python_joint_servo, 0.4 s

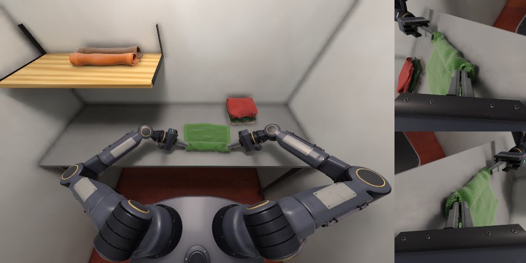R joints 69 68 71 102 -32 58 -151, 435 -181 838, 0 83 -56, 38 51 77, 5. L joints 60 87 82 106 -59 56 -123, 444 66 839, 0 -85 -53, -38 49 -78, 3. Torso joints 461. Base. Head 0 52. Camera 48 0 1468, 61 0 -79, 0 -100 0
right.servo_j([1.212, 1.186, 1.237, 1.777, -0.552, 1.009, -2.641])
right.gripper.move(0.005)
left.servo_j([1.044, 1.525, 1.423, 1.857, -1.034, 0.975, -2.153])
left.gripper.move(0.003)
torso.move(0.461)
base.move(0.000, 0.000, 0.000)
head.move(0.000, 0.908)

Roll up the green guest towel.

right.servo_j([1.215, 1.173, 1.228, 1.764, -0.509, 1.020, -2.578])
right.gripper.move(0.000)
left.servo_j([1.061, 1.517, 1.423, 1.854, -0.994, 0.972, -2.090])
left.gripper.move(0.000)
head.move(0.002, 0.906)
